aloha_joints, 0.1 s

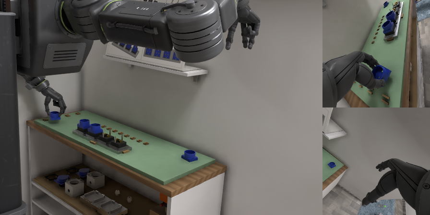R joints -61 82 87 124 85 -81 26, 400 -403 456, 0 0 -100, 100 0 0, 81, tips 13 -11 103, 20 89 104, 5 90 105, -9 33 55, -18 33 50. L joints -6 70 -24 76 121 -41 -82, 382 471 61, 0 0 -100, -70 71 0, 35, tips 13 -15 104, 20 -63 105, 5 -62 105, -8 -33 51, -17 -33 46. Torso joints 918. Base. Camera -501 -945 550, 72 64 -26, 68 -73 6
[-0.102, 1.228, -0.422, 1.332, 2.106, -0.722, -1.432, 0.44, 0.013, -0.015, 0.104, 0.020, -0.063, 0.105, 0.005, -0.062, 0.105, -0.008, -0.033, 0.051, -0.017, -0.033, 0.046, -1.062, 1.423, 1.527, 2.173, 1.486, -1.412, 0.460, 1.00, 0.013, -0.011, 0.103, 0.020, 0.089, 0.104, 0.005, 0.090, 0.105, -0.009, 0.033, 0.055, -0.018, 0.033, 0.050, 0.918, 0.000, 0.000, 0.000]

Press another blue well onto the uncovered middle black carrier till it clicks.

[-0.171, 1.324, -0.420, 1.517, 2.121, -0.603, -1.270, 0.25, 0.014, -0.026, 0.103, 0.020, -0.057, 0.104, 0.005, -0.056, 0.104, -0.008, -0.033, 0.050, -0.017, -0.033, 0.045, -1.062, 1.422, 1.527, 2.172, 1.486, -1.412, 0.459, 1.00, 0.013, -0.010, 0.103, 0.020, 0.089, 0.104, 0.005, 0.090, 0.105, -0.009, 0.033, 0.055, -0.018, 0.033, 0.050, 0.918, 0.000, 0.000, 0.000]
